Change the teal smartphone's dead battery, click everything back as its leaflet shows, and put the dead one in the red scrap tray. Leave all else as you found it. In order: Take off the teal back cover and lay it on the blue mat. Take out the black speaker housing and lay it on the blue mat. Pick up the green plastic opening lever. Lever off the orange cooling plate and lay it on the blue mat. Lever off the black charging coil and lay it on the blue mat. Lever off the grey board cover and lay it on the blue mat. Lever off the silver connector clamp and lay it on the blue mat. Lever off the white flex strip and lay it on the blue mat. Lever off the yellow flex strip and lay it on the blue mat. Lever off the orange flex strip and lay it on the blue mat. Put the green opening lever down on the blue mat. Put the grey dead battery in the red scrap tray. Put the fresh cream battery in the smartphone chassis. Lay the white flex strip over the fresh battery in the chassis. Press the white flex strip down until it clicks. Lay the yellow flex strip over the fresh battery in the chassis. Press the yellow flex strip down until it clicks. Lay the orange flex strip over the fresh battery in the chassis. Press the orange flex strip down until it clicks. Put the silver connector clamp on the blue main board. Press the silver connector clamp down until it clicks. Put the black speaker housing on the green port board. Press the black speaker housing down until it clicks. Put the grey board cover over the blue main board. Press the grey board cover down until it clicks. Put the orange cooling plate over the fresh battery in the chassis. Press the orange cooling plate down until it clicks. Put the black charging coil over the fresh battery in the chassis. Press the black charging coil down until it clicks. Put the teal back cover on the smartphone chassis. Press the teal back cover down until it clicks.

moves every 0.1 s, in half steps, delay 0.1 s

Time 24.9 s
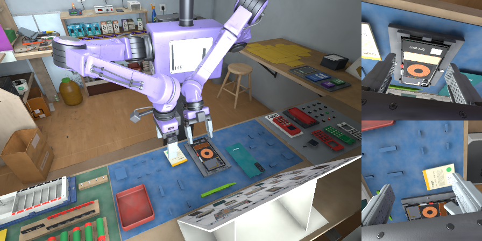C539 R487623370500600500459500591094e412557406 L519645399517591462591500541082e558532444

L502526501e511526481
L502520501e514522485
Le509516489
hold
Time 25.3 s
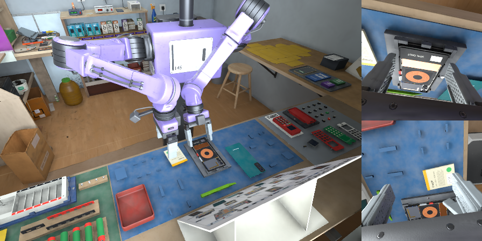C539 R487623370500600500459500591094e412557406 L519649399517591462591500541082e560535441

hold
L500500500500500500468
hold
hold
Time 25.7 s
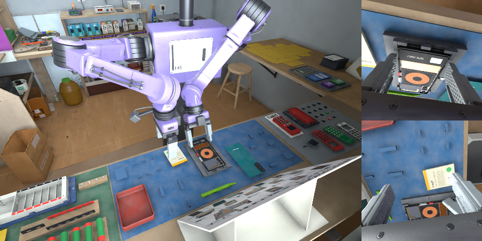C539 R487623370500600500459500591094e412557406 L519649399517591461591500541071e560536441

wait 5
L502500501
hold
hold
L502498501
L502494501
L502490501
L502486501
L502486501
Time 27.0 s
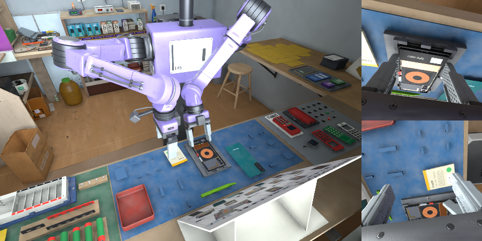C539 R487623370500600500459500591094e412557406 L519648399517591462591500541071e561535441

L500488500
hold
hold
hold
